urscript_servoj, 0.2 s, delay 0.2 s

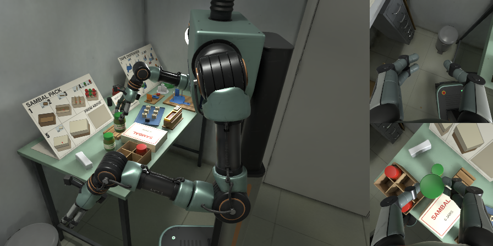R joints -15 26 128 27 -82 88, 423 -270 208, 43 14 -89, 32 -95 1, 39, tips 0 -28 145, 12 28 146, -12 28 146. L joints -15 14 122 14 -71 90, 462 262 186, 57 -8 -82, -14 -99 0, 50, tips 0 34 145, 12 -33 147, -12 -33 147. Torso joints 836. Base. Camera 178 784 847, -5 -84 -54, -100 2 6
servoj([-0.2686, 0.4481, 2.2388, 0.4655, -1.4322, 1.5368]) # right
rq_move(176) # right
set_thumb([0.000, -0.028, 0.145]) # right
set_index([0.012, 0.028, 0.146]) # right
set_middle([-0.012, 0.028, 0.146]) # right
servoj([-0.2633, 0.2422, 2.1364, 0.2430, -1.2451, 1.5660]) # left
rq_move(155) # left
set_thumb([0.000, 0.034, 0.145]) # left
set_index([0.012, -0.033, 0.147]) # left
set_middle([-0.012, -0.033, 0.147]) # left
set_torso([0.836])
set_base([0.000, 0.000, 0.0000])

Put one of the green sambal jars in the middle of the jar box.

servoj([-0.2366, 0.1651, 2.2266, 0.3879, -1.5637, 1.1111]) # right
rq_move(206) # right
set_thumb([0.000, -0.005, 0.137]) # right
set_index([0.012, 0.009, 0.141]) # right
set_middle([-0.012, 0.009, 0.141]) # right
servoj([-0.2640, 0.2431, 2.1365, 0.2438, -1.2441, 1.5664]) # left
rq_move(154) # left
set_index([0.012, -0.032, 0.147]) # left
set_middle([-0.012, -0.034, 0.147]) # left
set_base([0.000, 0.000, 0.0006])
